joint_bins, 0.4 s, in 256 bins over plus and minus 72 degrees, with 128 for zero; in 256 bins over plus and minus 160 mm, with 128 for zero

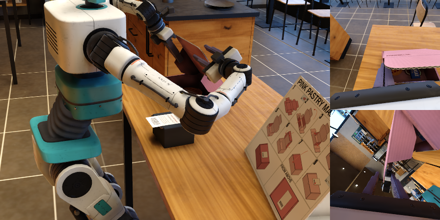R joints 52 55 -57 100 156 -52 59, 456 -58 1045, 1 100 0, -81 0 -59, 44. L joints 91 46 -86 132 58 -90 90, 472 153 957, 58 0 -81, 7 -100 5, 2. Torso joints 319. Base. Camera -296 -1344 1511, 39 82 -43, 91 -42 1

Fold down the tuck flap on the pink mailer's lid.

128 128 128 128 128 128 128 0 128 128 128 128 128 128 128 3 128 128 128 128
